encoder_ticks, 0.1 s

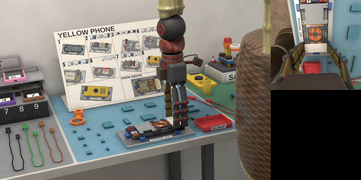R joints -16 38 35 105 11 1 -73, 436 122 848, 0 0 -100, 98 -20 0, 77. Torso joints 407. Base. Camera -623 825 1386, 83 -45 -33, -50 -87 -7
1860,2479,2451,3244,2170,2060,1221,77,407,0,0,2048

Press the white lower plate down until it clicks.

1860,2480,2449,3245,2170,2060,1222,87,407,0,0,2048
